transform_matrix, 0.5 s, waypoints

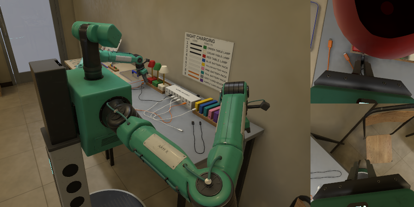R 427 -484 217, 21 -14 -97, -57 -82 0, 25. L 684 627 48, 36 -1 -93, -1 -100 1, 10. Base. Camera -223 -883 723, 49 74 -45, 83 -55 1
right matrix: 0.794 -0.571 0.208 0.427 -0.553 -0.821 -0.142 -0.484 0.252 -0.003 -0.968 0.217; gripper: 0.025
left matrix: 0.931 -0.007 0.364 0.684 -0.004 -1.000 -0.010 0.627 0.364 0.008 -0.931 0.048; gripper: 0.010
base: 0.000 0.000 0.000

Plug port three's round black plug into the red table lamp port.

right matrix: 0.794 -0.571 0.208 0.426 -0.553 -0.821 -0.141 -0.484 0.252 -0.003 -0.968 0.217
left matrix: 0.931 -0.007 0.365 0.702 -0.004 -1.000 -0.009 0.627 0.365 0.007 -0.931 0.048; gripper: 0.001
base: 0.000 0.000 0.001
